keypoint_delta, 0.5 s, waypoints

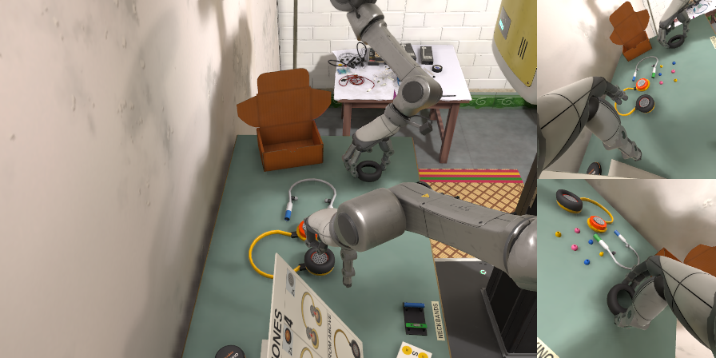R 204 858 982, 0 100 0, -99 0 -12, 58, tips 12 13 134, 26 86 135, 6 86 135, -11 44 65. L 75 741 605, 0 100 0, 47 0 -89, 99, tips 9 7 134, 26 -108 135, 7 -109 135, -11 -43 71. Camera 887, -4 67 75, 100 6 0

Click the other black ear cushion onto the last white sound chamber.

R446462442485500493513500510t504543488i498475495m499477493r500501496 L501493492504500497498500504t500500500i500500500m500500500r500500500
